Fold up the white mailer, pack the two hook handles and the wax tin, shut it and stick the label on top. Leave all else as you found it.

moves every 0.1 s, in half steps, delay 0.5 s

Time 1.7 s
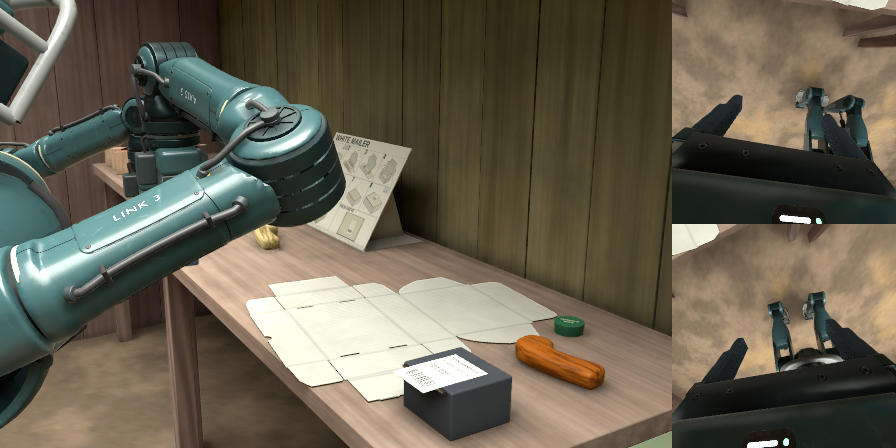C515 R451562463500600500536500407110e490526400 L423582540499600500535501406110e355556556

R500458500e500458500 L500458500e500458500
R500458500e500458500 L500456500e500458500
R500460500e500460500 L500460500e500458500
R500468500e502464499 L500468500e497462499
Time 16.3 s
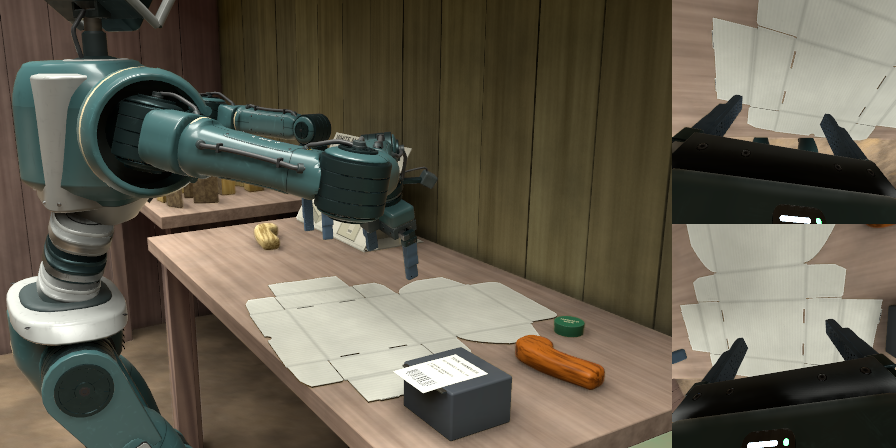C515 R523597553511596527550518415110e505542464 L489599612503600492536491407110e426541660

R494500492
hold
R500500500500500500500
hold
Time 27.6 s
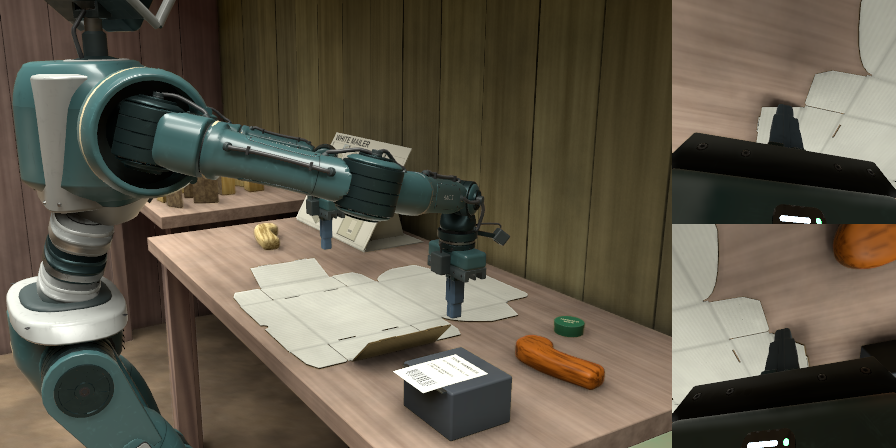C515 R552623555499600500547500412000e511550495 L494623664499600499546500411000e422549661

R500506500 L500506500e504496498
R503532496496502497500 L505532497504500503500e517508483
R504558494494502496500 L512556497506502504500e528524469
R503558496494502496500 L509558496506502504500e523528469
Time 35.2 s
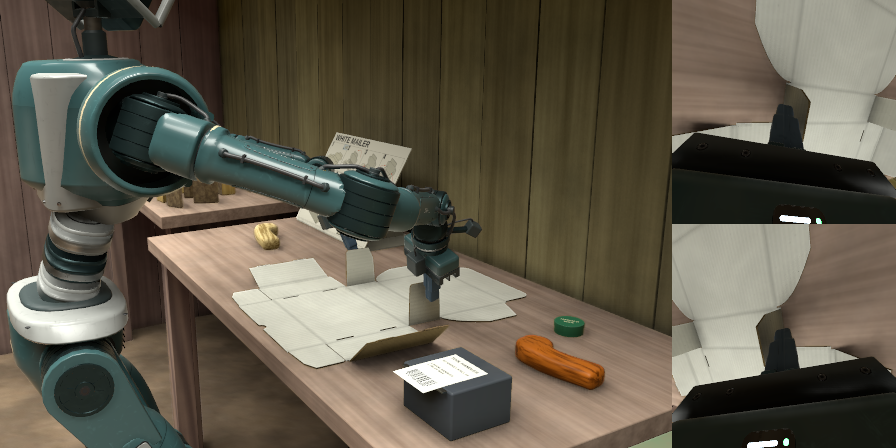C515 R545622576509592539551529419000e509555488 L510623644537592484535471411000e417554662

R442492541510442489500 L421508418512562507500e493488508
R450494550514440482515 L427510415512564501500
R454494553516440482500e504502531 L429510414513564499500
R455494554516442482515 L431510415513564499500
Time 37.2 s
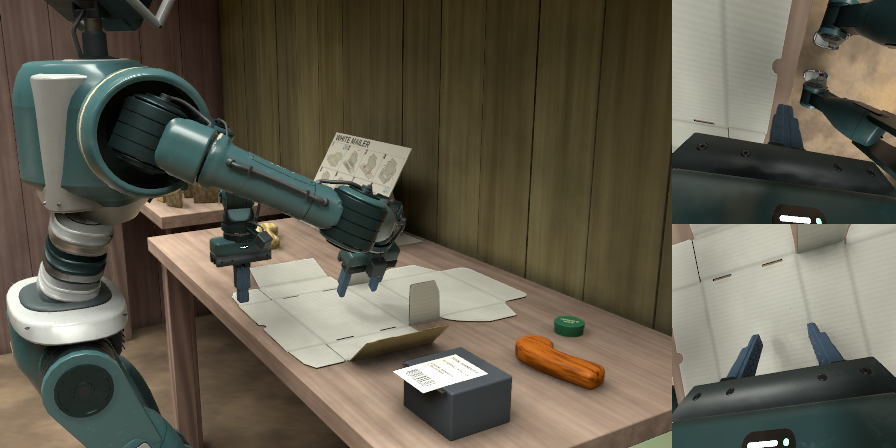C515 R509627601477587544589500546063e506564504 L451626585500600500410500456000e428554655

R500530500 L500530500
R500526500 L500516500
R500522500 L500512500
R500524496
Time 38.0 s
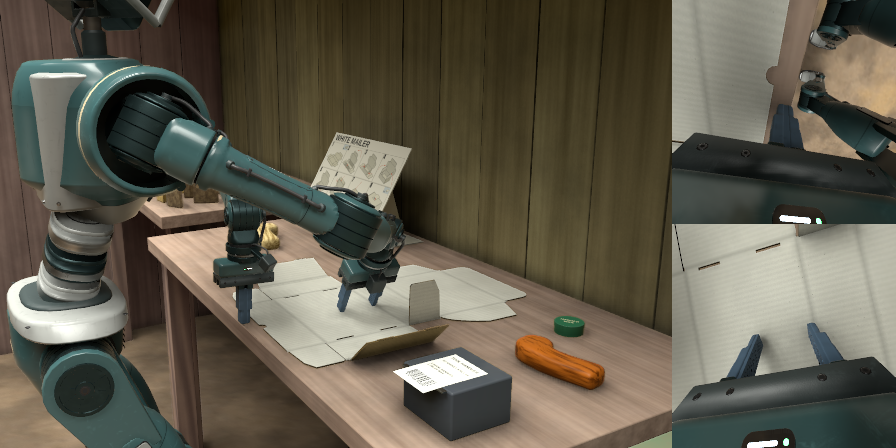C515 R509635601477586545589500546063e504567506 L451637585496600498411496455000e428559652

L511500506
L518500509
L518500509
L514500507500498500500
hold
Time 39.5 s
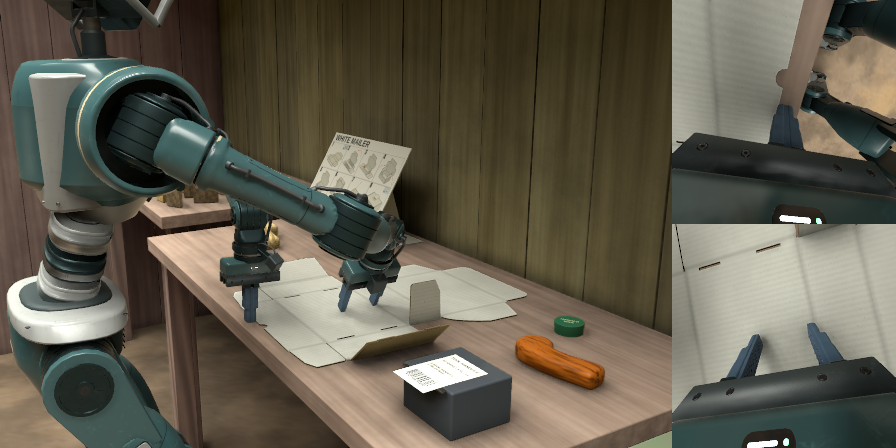C515 R509635601477586546589500546063e504567506 L454637586496600498411495454000e428559652

L511478506502500495500
L513466505503500492500
L519458509500500491500
L523456511498500492500
L525464510e502472510
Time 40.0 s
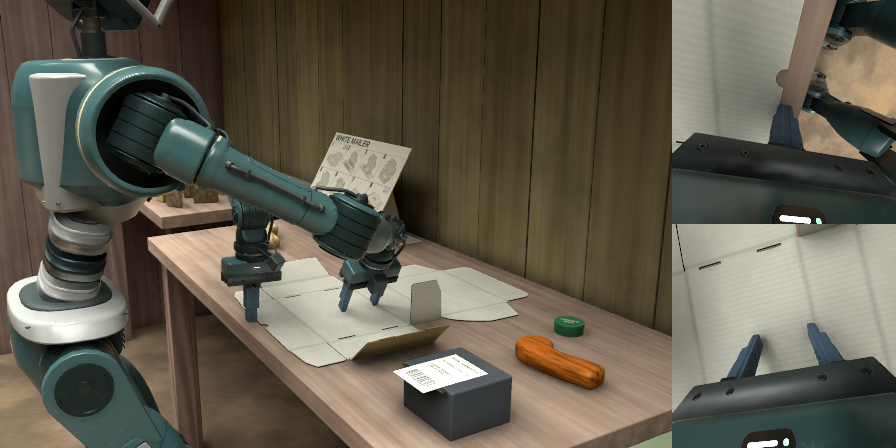C515 R509635601477586546589499545063e504567506 L455637586495600498411495454000e428559653

L517480508500500496500
L502502499502500495500
L484520490504500494500
L474530486506500495500
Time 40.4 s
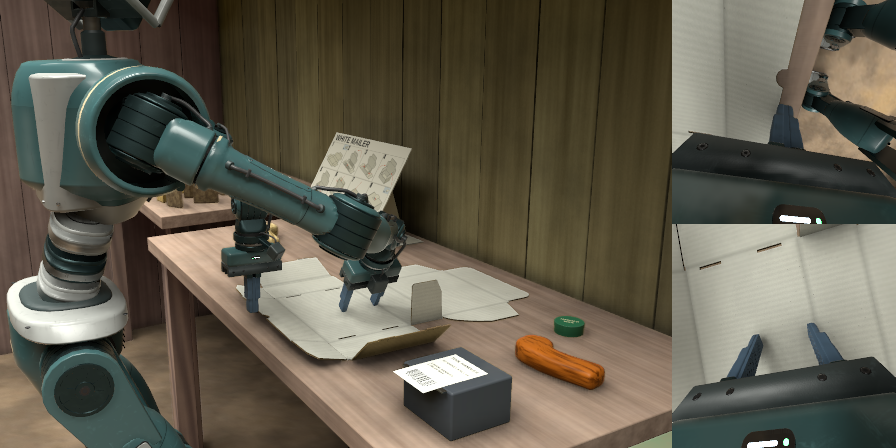C515 R510635601477586546589499545063e504567506 L456631587498600498411497454000e428556654

L471534485505500497500
L485534492506500493500
L496534497505500491500
L501520502504500494500
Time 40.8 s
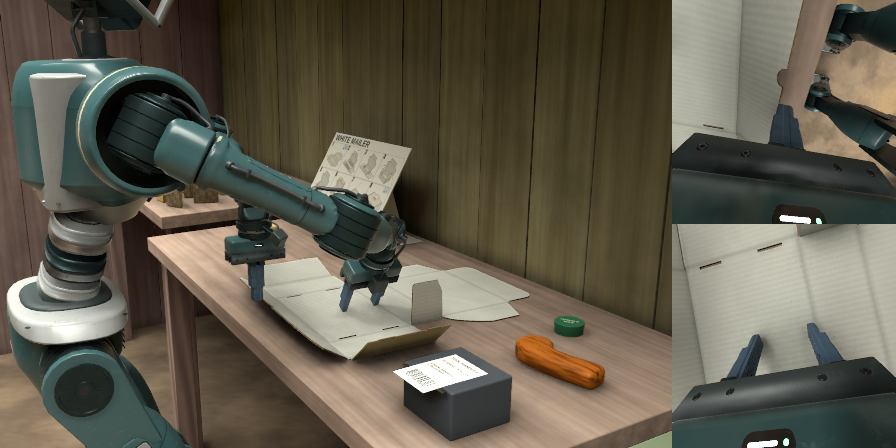C515 R510635601477586546589499545063e504567506 L458627588500600498411499454000e428553655

hold
hold
L509496509502500495500
L517488518506502489500
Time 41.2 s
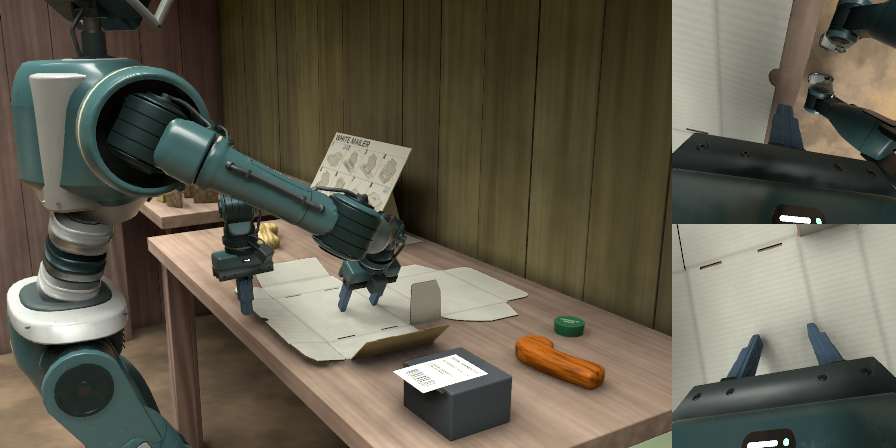C515 R509635601477586546589500545063e504567506 L453632585503600502411504455000e429558653

R497524493496498500500 L525468521514502474500
L531450519519502460500
L544446523514502458500
L557456528502504466500e489468523
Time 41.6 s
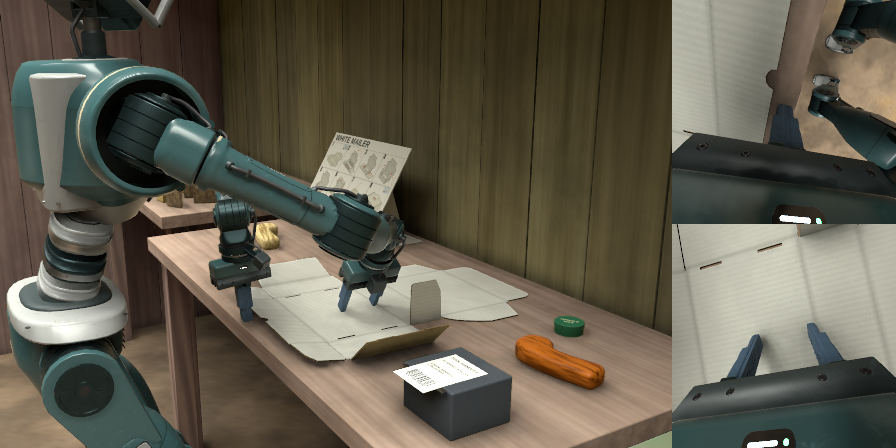C515 R509635601477586546589500545063e504567506 L453636585508600504411509455000e428559652

L566468533493506477500
L570482536489506485500
L570496536489504490500
L565508536491504495500
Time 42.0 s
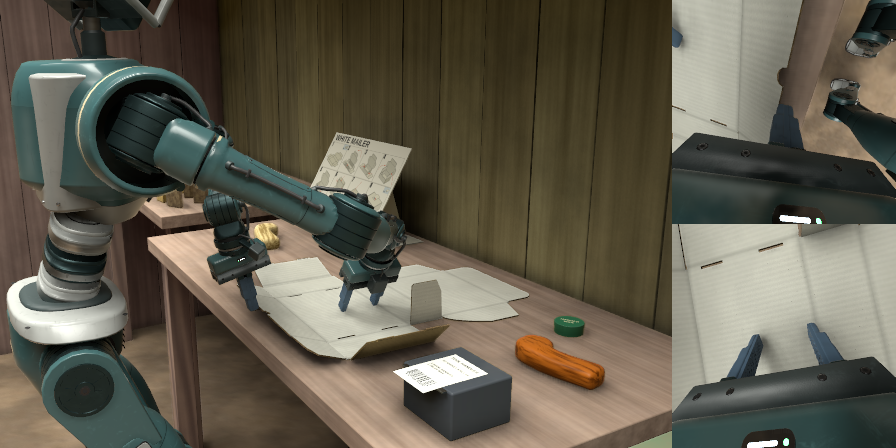C515 R509635601477586546589499545063e504567506 L457629589525596512414528458000e429557653

L562524533493502503500
L554534530492500511500
L539536522492500515500e513494494
L524530513493500514500e515496491
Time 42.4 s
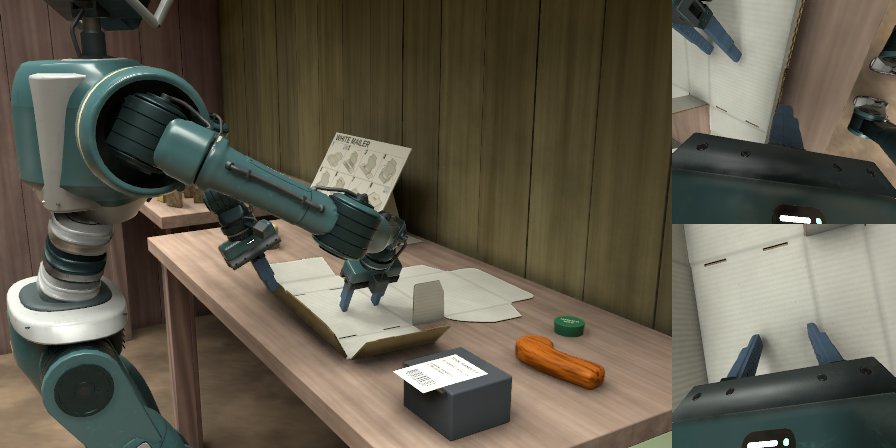C515 R510635601477586546589499545063e504567506 L468622594542590507418541460000e425550659

L511520506e508502494
Le503504496
hold
hold
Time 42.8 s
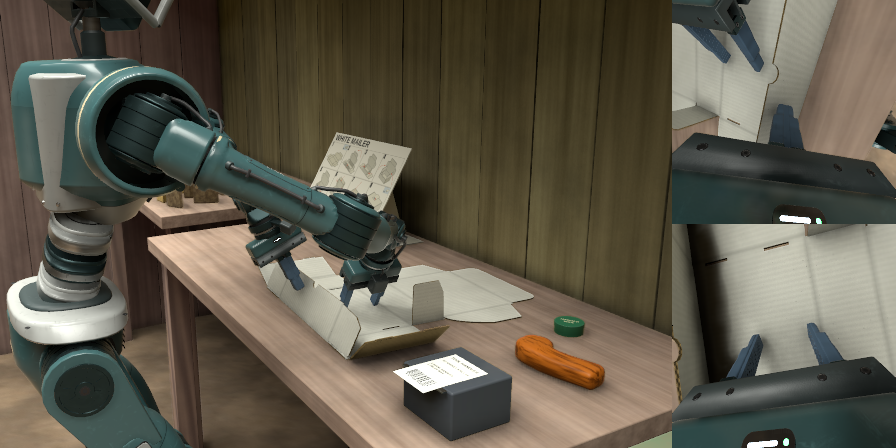C515 R510635601477586546589499545063e504567506 L479624599542591502418539459000e423549660

hold
L484490494502498495500
L464472484505498491500
L451470476506500493500
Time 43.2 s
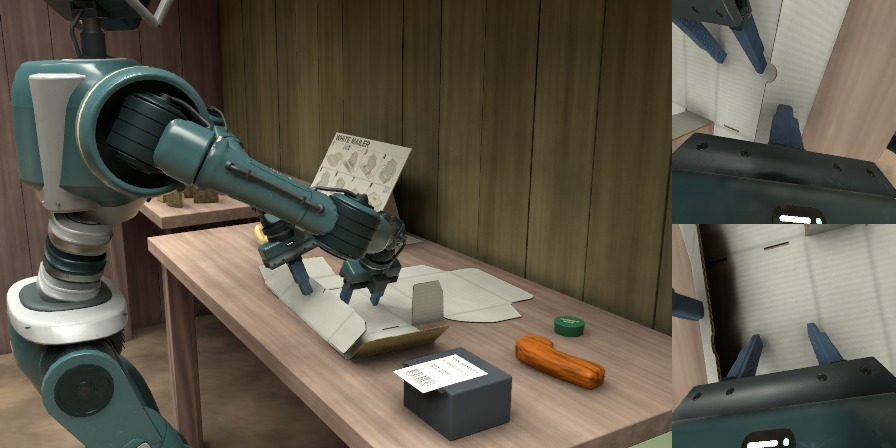C515 R509635601477586546589499545063e504567506 L483628601536593498415532458000e425548659

L448480474506498499500
L447492472507496506500
L450502473510496507500
L466506483
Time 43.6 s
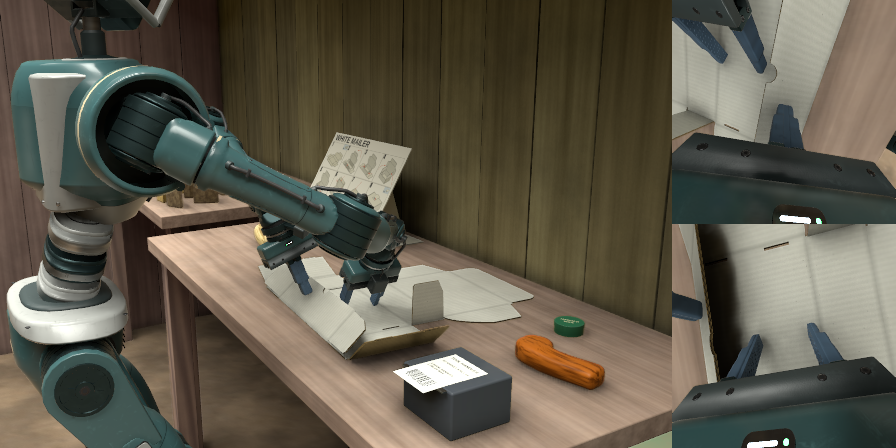C515 R509635601477586546589500545063e504567506 L482627601537593499416534458000e424548660

L482506491504498503500e513504490
hold
hold
hold
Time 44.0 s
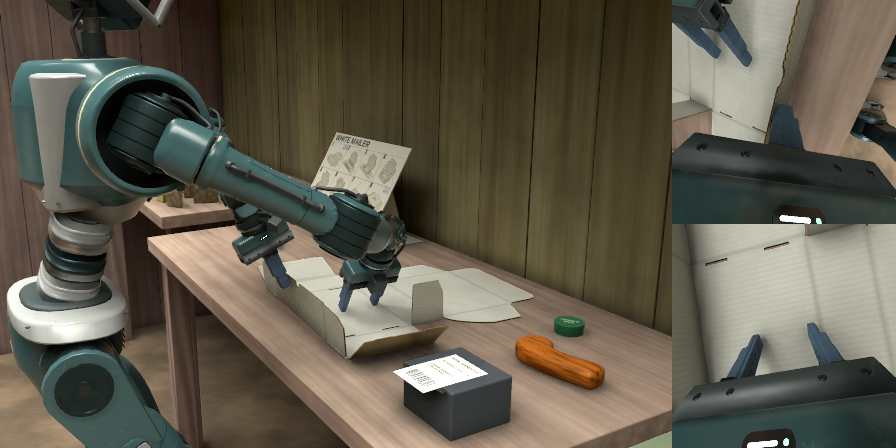C515 R509635601477586546589500546063e504567506 L471622596539592505417537458000e424549660

hold
hold
L503502501
hold
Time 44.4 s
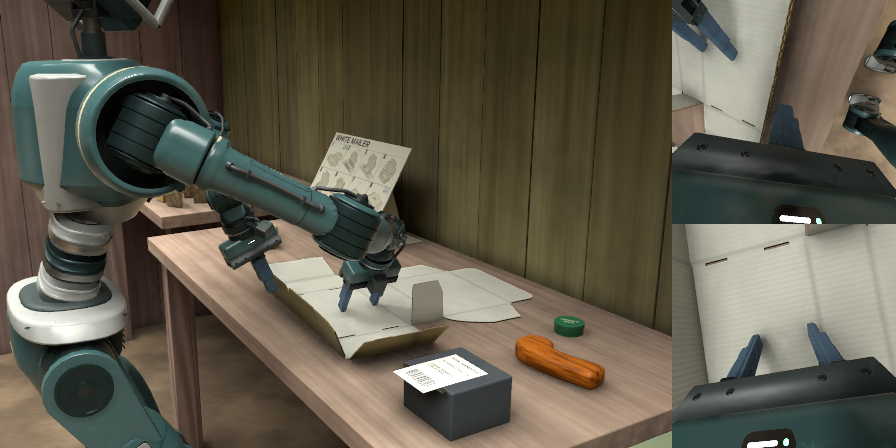C515 R509635601477586546589500546063e504567506 L466623593537592509417537458000e427550657

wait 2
L488504521483480501500
L475504541467460505500
L470504549459452506500
L471504547458452504500
L473504546462452504500
L474506548465450505500e411490526
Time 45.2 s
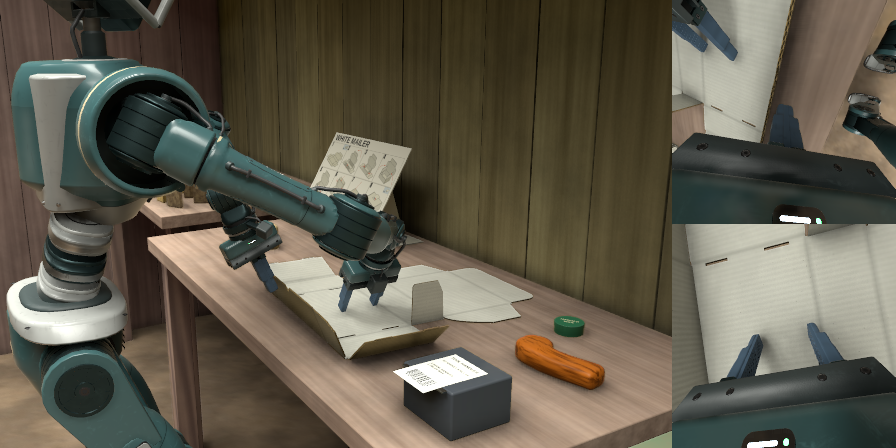C515 R509635601477586546589500546063e504567506 L466623593537592509417537458000e427550657

L477508546471446509500
L481510544475444512500
L485512544477444513500
L484512545478444515500
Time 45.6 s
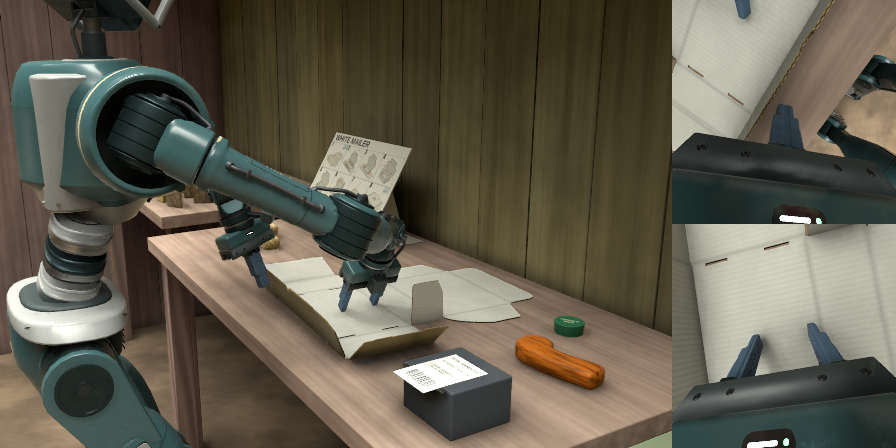C515 R509635601477586546589500546063e504567506 L460624602533594494435518426000e407551668

L484512545478444515500
L484512545480444514500
L487510544480444514500
L494510543482450513500
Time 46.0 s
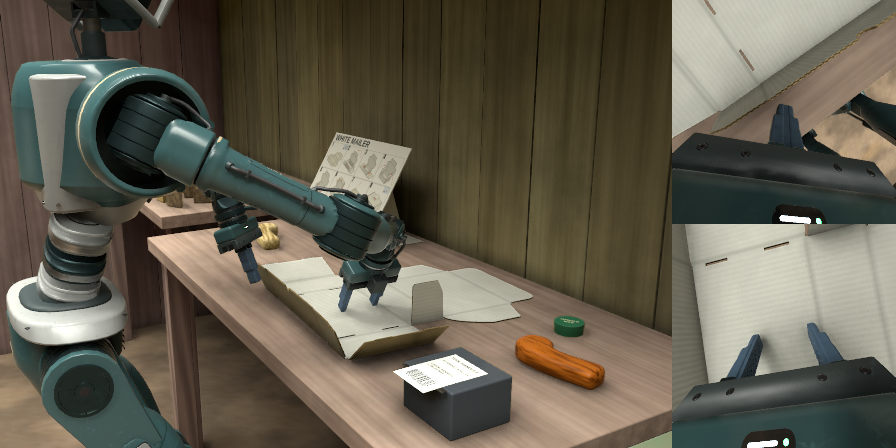C515 R509635601477586546589500546063e504567506 L455625612531594486469496405000e391549672

L524506537488470508500e505492502
L553504533e536498501
L571500524e553502500
L574500516498500501500
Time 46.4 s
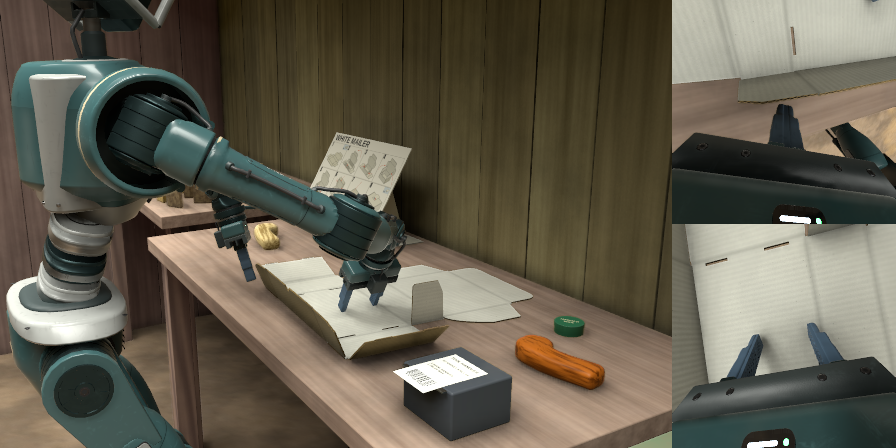C515 R509635601477586546589500546063e504567506 L451627621528595484511480403000e381549673

L573500501498500505500
L573502486497500508500
L566500467496500511500
L553500453494500511500
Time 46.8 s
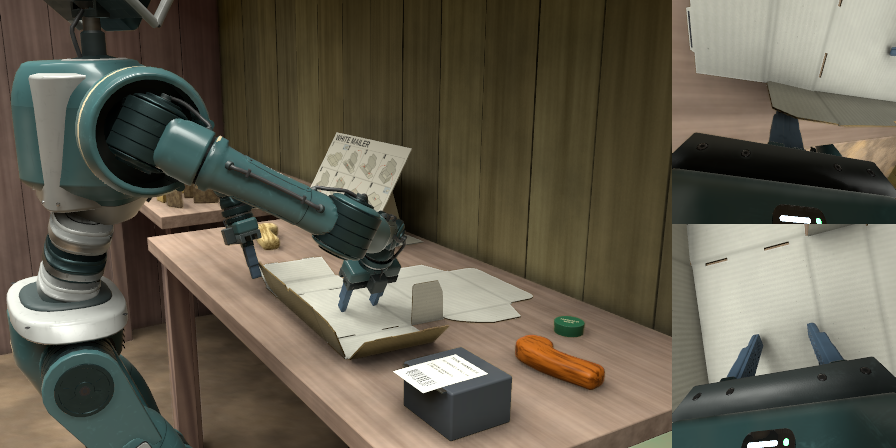C515 R509635601477586545589500546063e504567506 L454628628526595482536473411000e381548673

L536500441494500511500
L519502432494500511500
L497502428494500511500e540508481
L481502432495500509500e525504488
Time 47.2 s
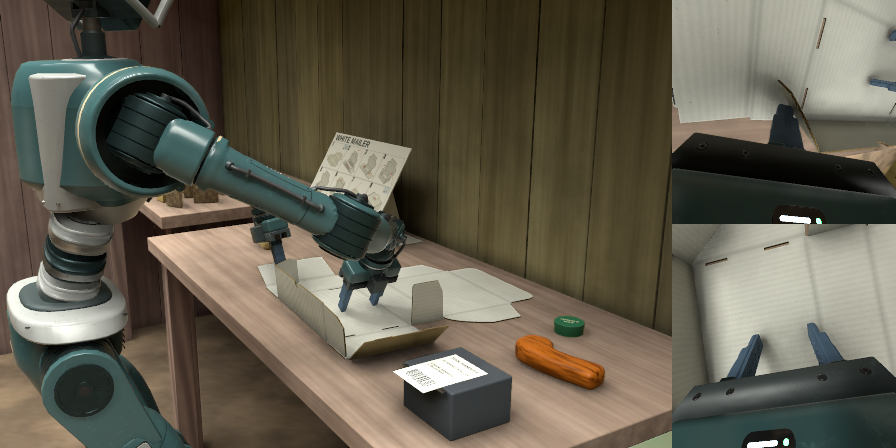C515 R509635601477586546589500546063e504567506 L470628630523595480537473411000e395550672

L477502451
L482502471499500503500
L486502484
L491502491
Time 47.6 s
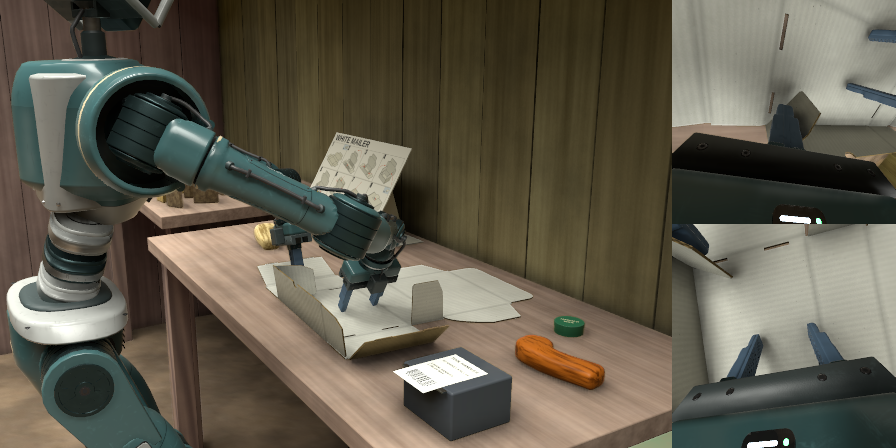C515 R509635601477586546589500546063e504567506 L478628618514596476539473412000e409553666

L496502495
L499502498
hold
hold
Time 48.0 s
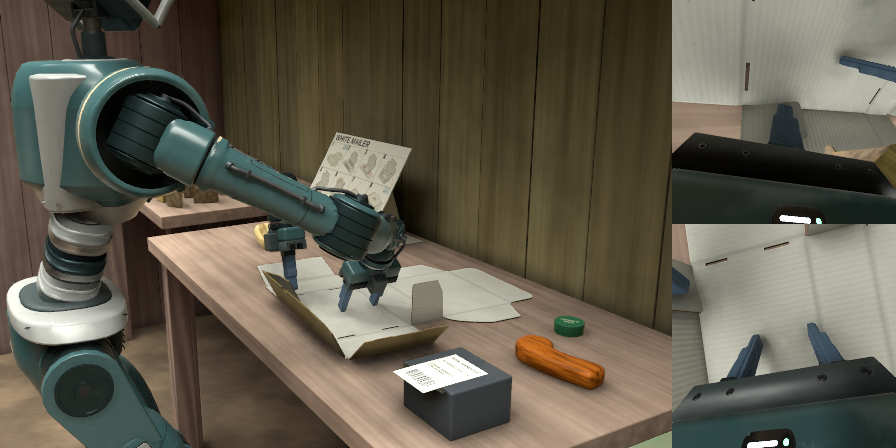C515 R509635601477586546589500546063e504567506 L474628607510596475540473413000e413554665

L521502526
L538502553501500497500
L532500569503500492500
L513500574504500489500
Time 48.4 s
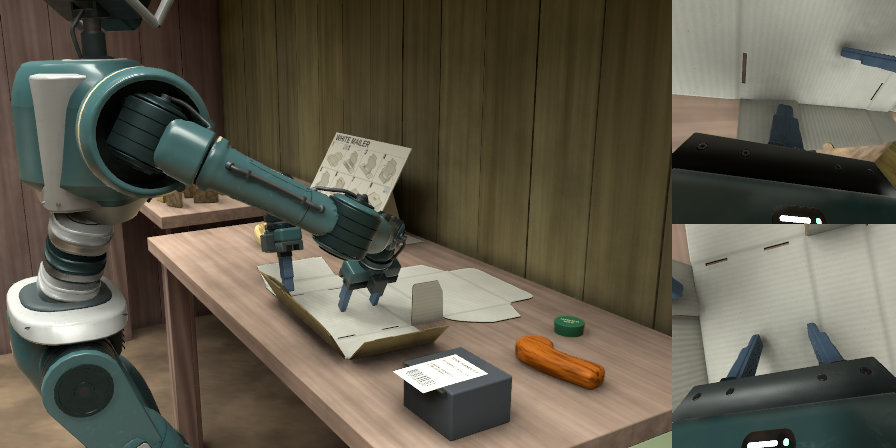C515 R509635601477586546589500546063e504567506 L473628605510596475541473413000e412554665

L491502575506500489500
R497522495 L476498567505500487500e441482525
R502512499497504499500 L472480553501500488500
R508498498496510500496 L480456542495500489500
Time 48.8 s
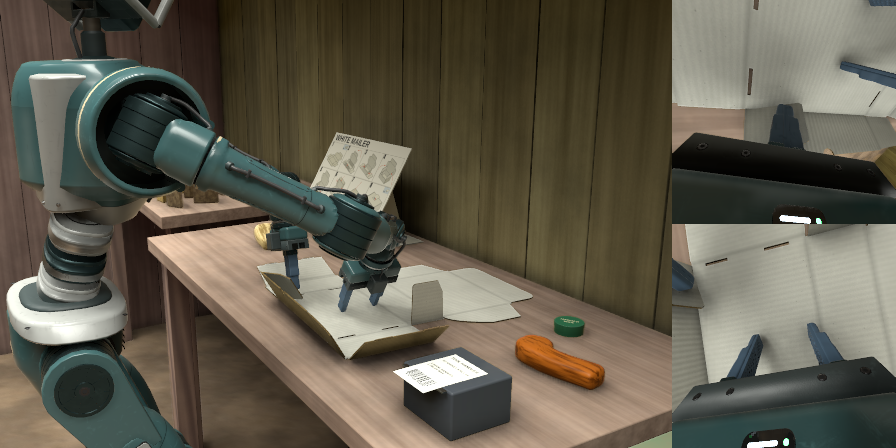C515 R509635601477586546589500546063e504567506 L477629610510596475540473413000e412554665

R515462484490522507500 L499422531483502492500
R518424467484536512494 L516400519476504496500
R521406455478548515500e529436458 L526422494483502497500
R523412450475554516495 L528464471493500499500
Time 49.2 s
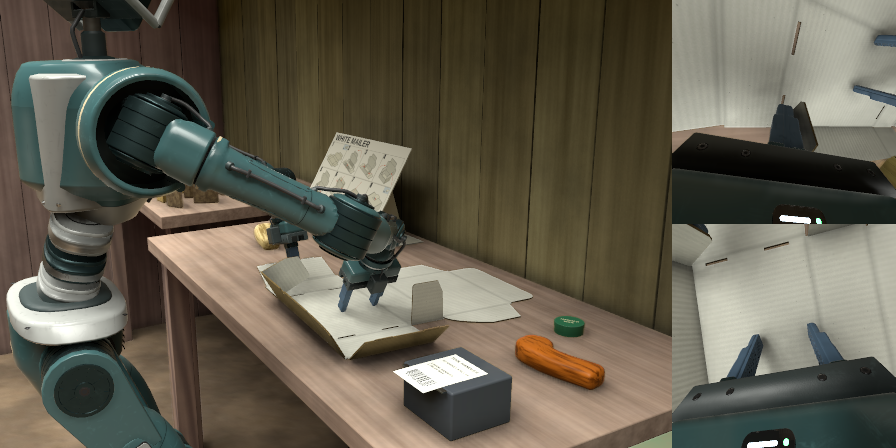C515 R509635601477586546589500546063e504567506 L477628624517596478538472412000e403551669

R531440459474558515500 L531490459
R541468470474560510495 L531496457
R548480475473560508500 L530496455
R548482475473560508495 L530496455e543498489
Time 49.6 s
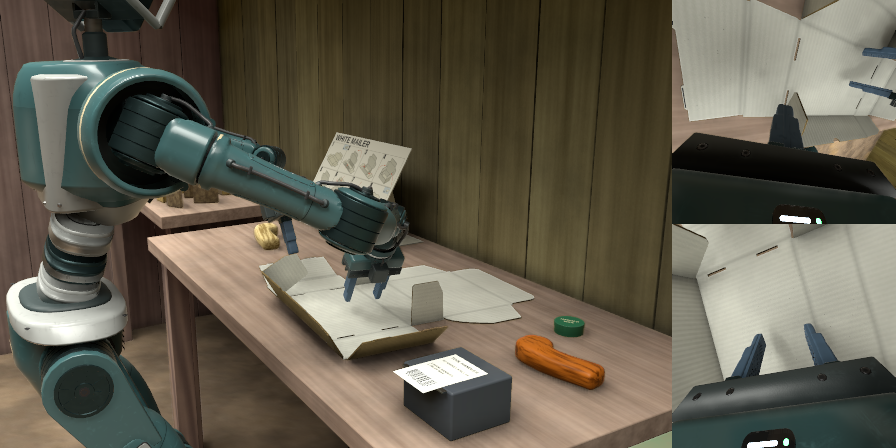C515 R511629599479588544594505535055e506563502 L474616632524592470535463414000e393545673

R547484473473560508500 L532496454e544500486
R548484475475560507497 L529496458e540502486
R556490483476562505500 L517500474e524500491
R563498493477562502500
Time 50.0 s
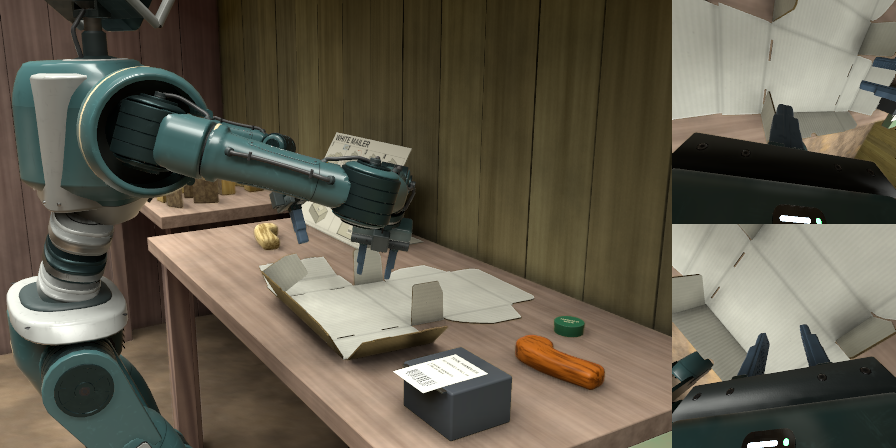C515 R518613589488594533598517487043e510552498 L481608625524591465535458416000e400545672

R570506503477558498500 L500500500
R572512508478552495500 L500500500
R550510507485534496500
R524506504494516496500
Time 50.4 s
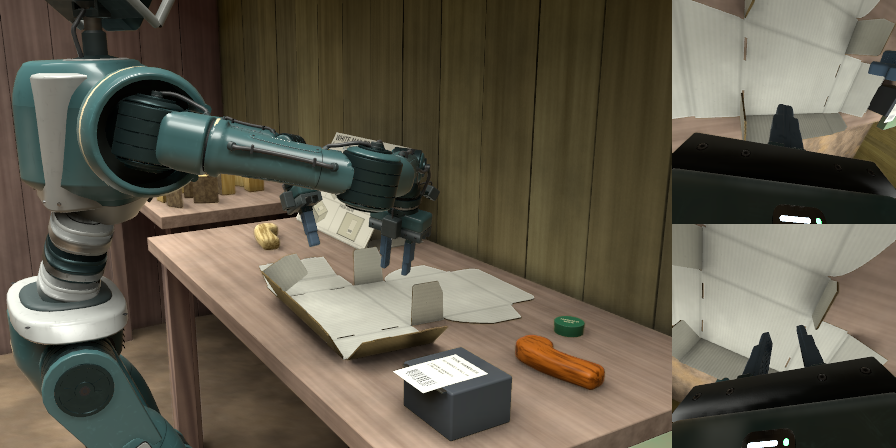C515 R528610584493598520584516448035e511547501 L487607616524591465535458416000e409545669

hold
hold
hold
R500500500500500500500
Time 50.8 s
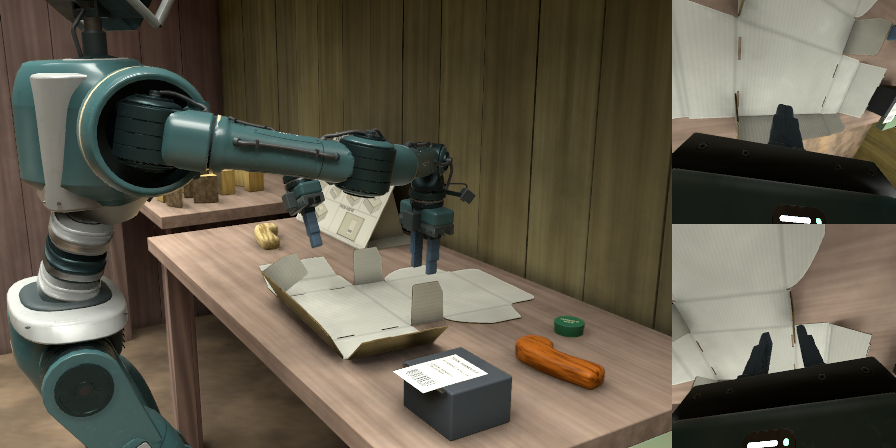C515 R543610583498600502549503413035e510545515 L488607614524591465535458416000e410545668

R500500500
L498500501
hold
hold
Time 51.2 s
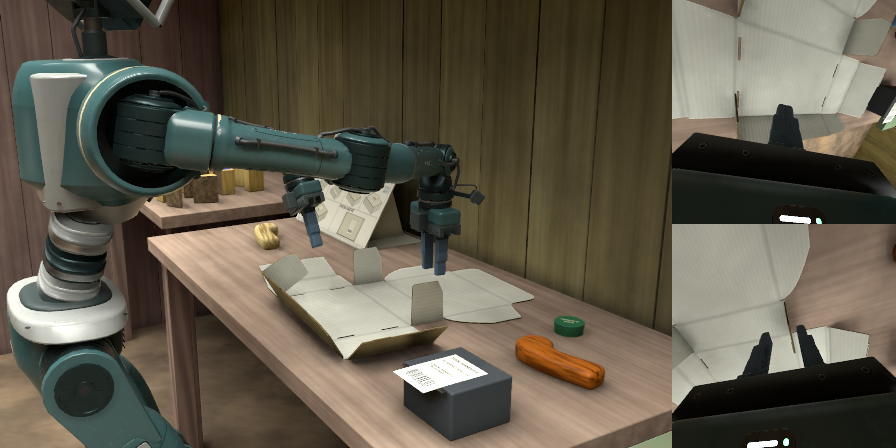C515 R546611584500600500542500409035e509545519 L488607614524590465535458416000e410545668

hold
R501516497500500500497 L510522456
R502532495500500500495 L519544414500502500500
R503542492 L520560407
R502538495500502500494 L516564431
R501530497 L508574456
R499524498500500500488 L502580475e516536477
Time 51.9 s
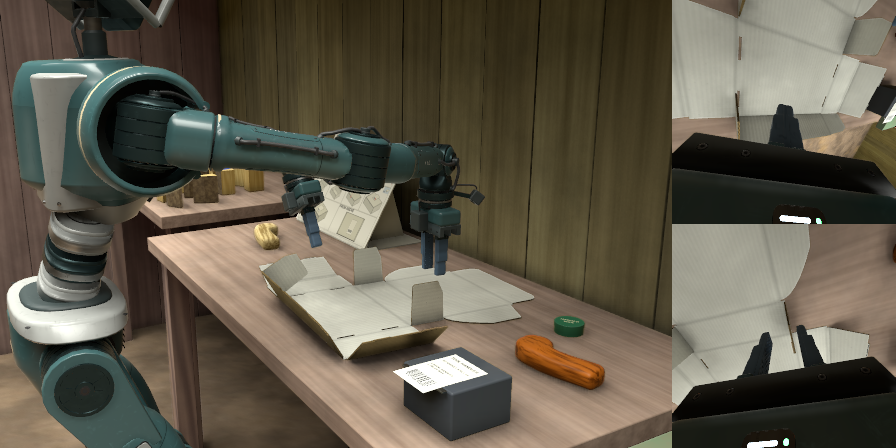C515 R546611584500600500542500409035e509545519 L488607614524590465535458416000e410545668

R499514503 L501570488
R498504505 L499558494
L499542498
L498530501
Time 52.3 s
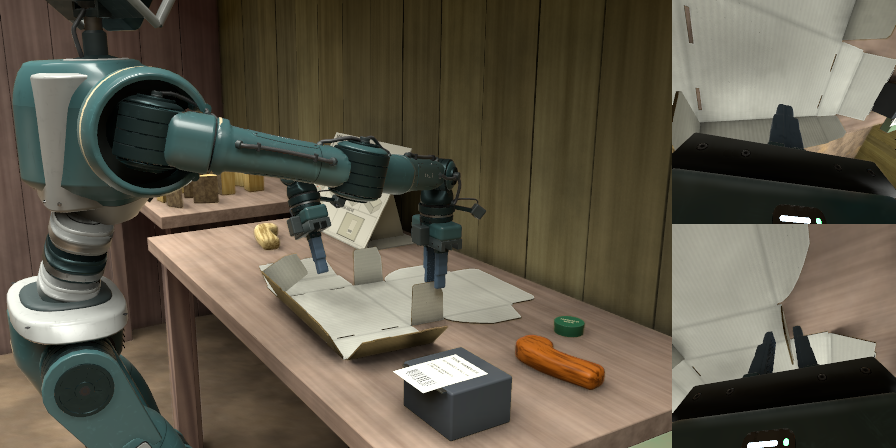C515 R547617582500600500542500409026e508549520 L491616599524591465534459416000e420552661

L500514500
hold
hold
hold
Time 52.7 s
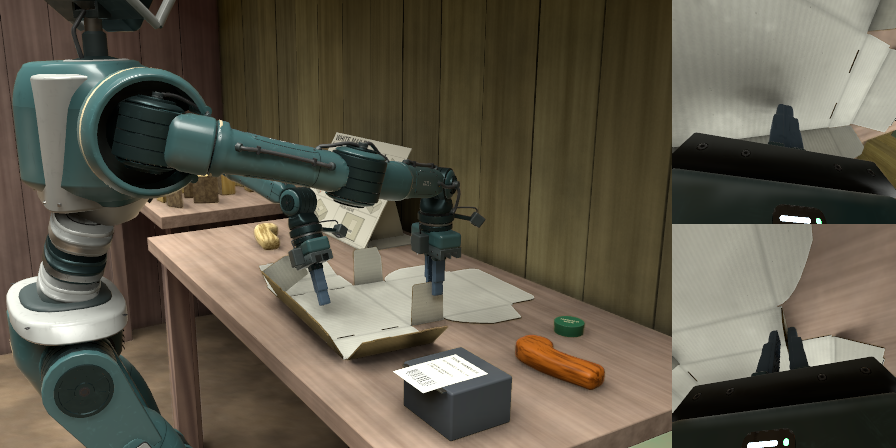C515 R547622583500600500542500409012e507551521 L492632594524590465534458416000e423559657

R501500497500500500497
R503500496e503492496
hold
R502500499500500500497
R500502500
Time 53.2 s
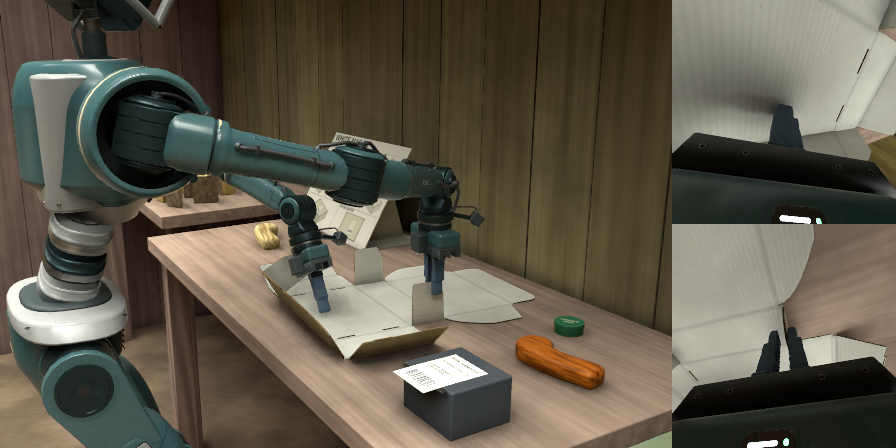C515 R546621583500600500542500409012e507551521 L492636594525590465534458416000e422561656

R500502500500500500497
hold
hold
R500502500501500502508 L498514501
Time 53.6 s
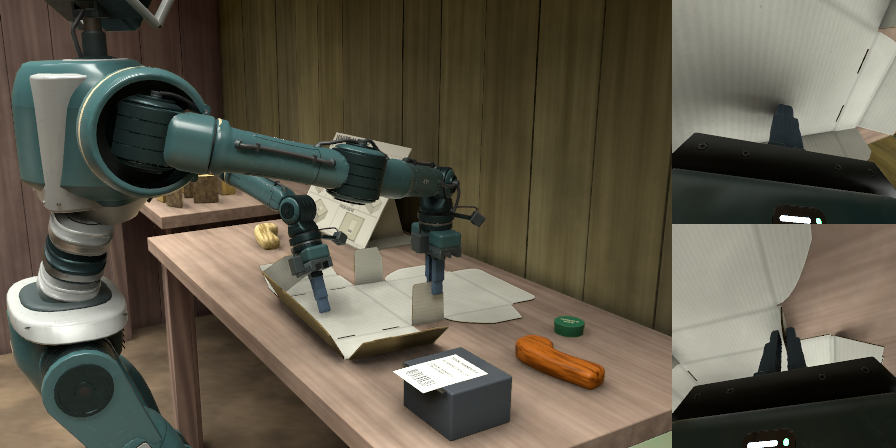C515 R547621582500600500542500409009e507550520 L492636594525590465534458416000e422561656

L498516501
L498516501
hold
hold
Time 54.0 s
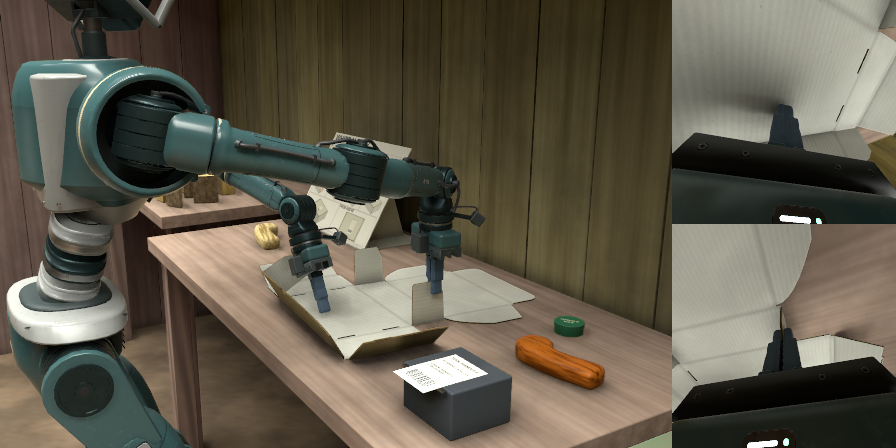C515 R547621582500600500542500409001e507550520 L492636594525590465534458416000e422561656

hold
hold
R484492494503500492500
R467484487507500486500
R456482481508500485500
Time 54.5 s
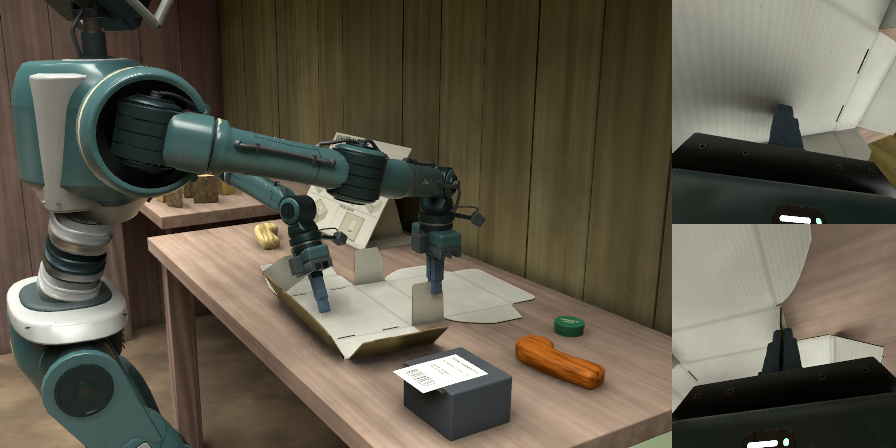C515 R547621582500600500542500409002e507550520 L492636594525590464534458416000e422561656

R451486481509500487508
R448494483509498487500
R446500483509496487500
R447510481507498488500
R447518481507498488500e499504461
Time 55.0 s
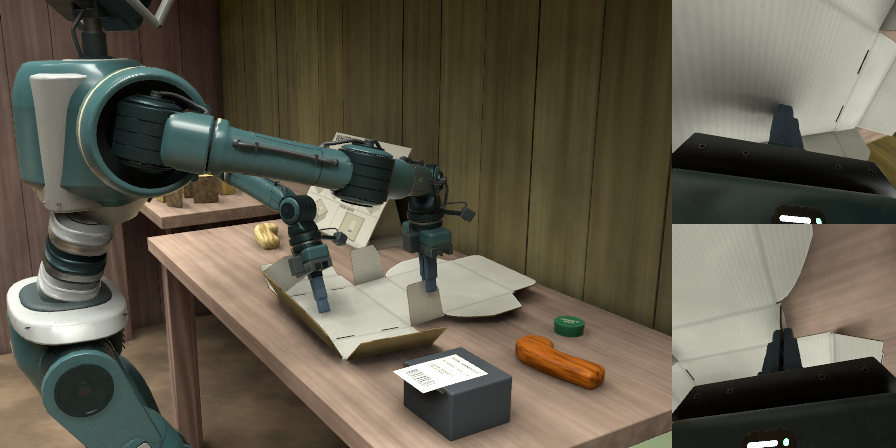C515 R543619580509600503541499409002e510549512 L492636593524590464533458416000e422561656

R449528482507496488500e497508466
R452536483509496487500e495516471
R457542483509498487500
R462546485507498486500
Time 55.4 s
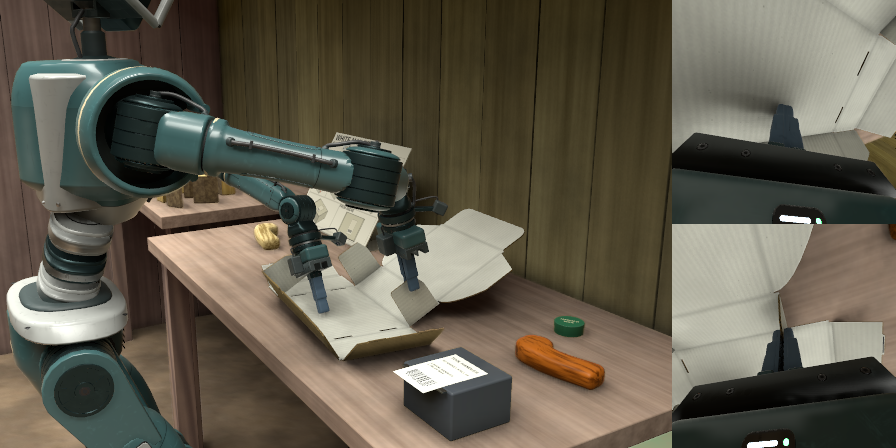C515 R534617576524597509540499408003e511548499 L491636593524590464533458416000e422561656

R468546488507498488500
R475544490507498490500
R481538491505498491500
R486534493504498494500
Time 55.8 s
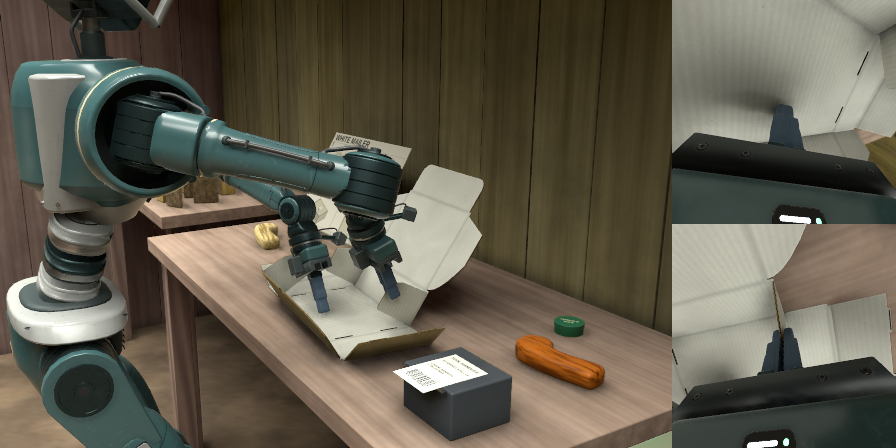C515 R525620572536592516540500408003e511549492 L492636594524590464533458416000e422561656

R492522497
hold
hold
L498504501
